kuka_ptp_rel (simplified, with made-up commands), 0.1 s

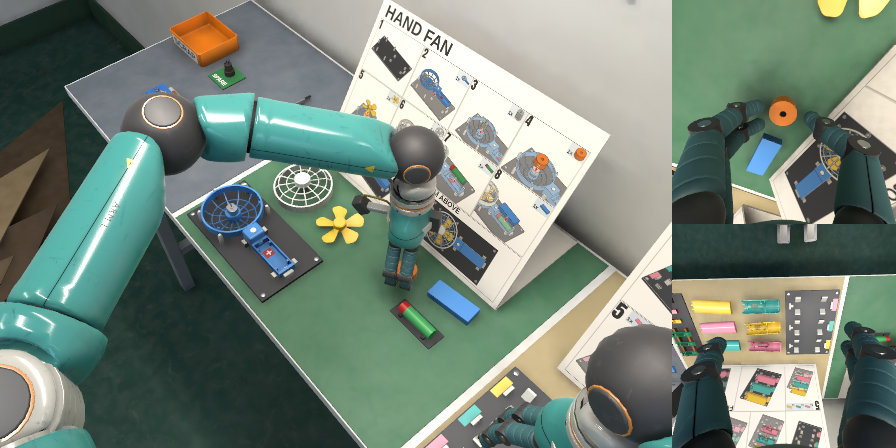R joints 125 65 -70 114 112 -96 -11, 423 -118 214, 0 0 -100, 0 100 0, 126, tips 0 -75 146, 12 74 147, -12 74 147. L joints 114 63 -94 82 -78 75 70, 590 237 32, 0 0 -100, 88 47 0, 43, tips 0 31 145, 12 -29 147, -12 -29 146. Torso joints 395. Base. Camera 190 -123 814, 37 49 -79, 76 -65 -5

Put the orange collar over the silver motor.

L: PTP_REL {A1 -0.36, A2 -0.15, A3 -0.06, A4 -0.08, A5 -0.20, A6 -0.36, A7 0.02}
L: GRIP(35.7)
L: SET_thumb({thumb_x 0.0, thumb_y -1.7, thumb_z 0.0})
L: SET_index({index_x 0.0, index_y 2.0, index_z 0.0})
L: SET_middle({middle_x 0.0, middle_y 1.7, middle_z 0.0})
